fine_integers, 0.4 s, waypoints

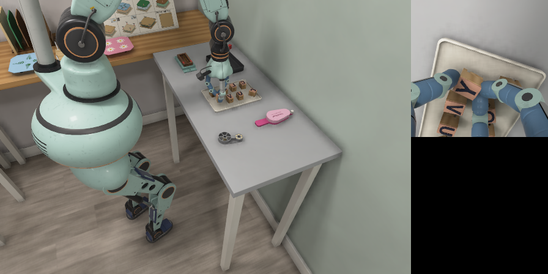R 327 -188 840, 0 0 -100, 52 85 0, 16, tips 0 -32 148, 6 5 145, -6 5 145. Base. Camera -283 -738 1469, 48 49 -73, 71 -70 1
32727,-18792,84018,8506,30207,18,1606,0,-3236,14822,641,455,14535,-640,457,14535,0,0,0

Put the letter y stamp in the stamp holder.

34448,-12555,87992,3585,31151,8,126,0,-1928,14427,60,-264,14075,-60,-262,14075,-22,17,-1
